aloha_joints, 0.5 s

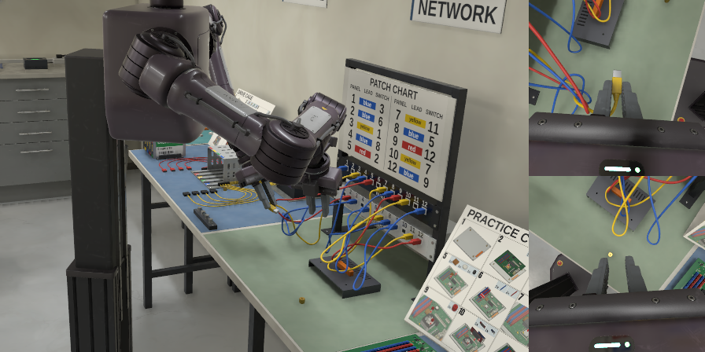R joints 65 28 -81 108 -70 -25 92, 411 36 264, 14 34 -93, 93 -38 0, 23. L joints 28 98 -98 123 9 -6 38, 285 328 162, 47 -32 -82, -74 -65 -17, 13. Torso joints 926. Base. Camera 336 -1365 805, -4 95 -31, 100 6 4
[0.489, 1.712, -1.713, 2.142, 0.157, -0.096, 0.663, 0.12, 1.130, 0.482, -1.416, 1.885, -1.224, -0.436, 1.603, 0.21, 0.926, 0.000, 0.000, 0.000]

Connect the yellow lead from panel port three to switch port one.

[0.547, 1.783, -1.885, 2.169, 0.367, -0.117, 0.923, 0.00, 1.131, 0.482, -1.415, 1.885, -1.225, -0.436, 1.603, 0.21, 0.926, 0.000, 0.000, 0.000]
